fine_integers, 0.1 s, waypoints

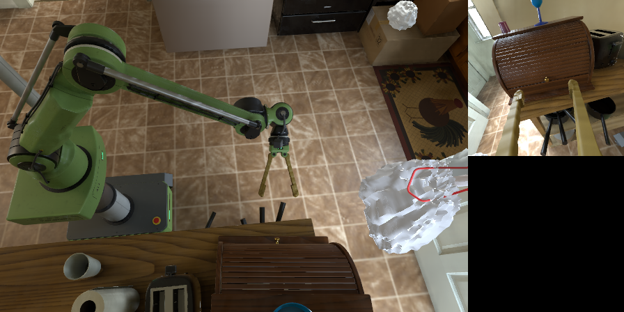R 833 -218 176, -9 -90 -42, -100 10 0, 96. Camera 655 -464 1035, 5 42 -91, 100 -10 1
83270,-21807,17589,14335,-15811,9095,9593

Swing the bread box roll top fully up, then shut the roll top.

83322,-21479,17738,14316,-15854,9038,9593
